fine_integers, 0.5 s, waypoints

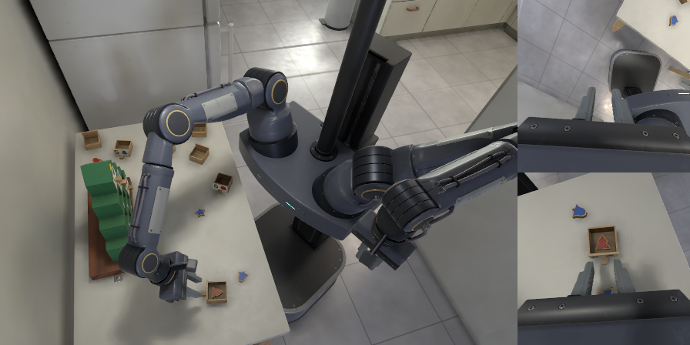R 520 53 64, -39 31 -87, 63 78 0, 30. L 236 324 294, 0 0 -100, 0 -100 0, 25. Base. Camera 661 361 1012, -45 -41 -80, -73 68 7
52033,5273,6390,-8748,-24888,-2330,2990,23574,32359,29445,31405,52,70,2481,0,0,0

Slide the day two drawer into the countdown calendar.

51391,5862,1737,-8637,-24900,-2263,2990,23562,32352,29439,31406,52,63,2481,7,-9,5
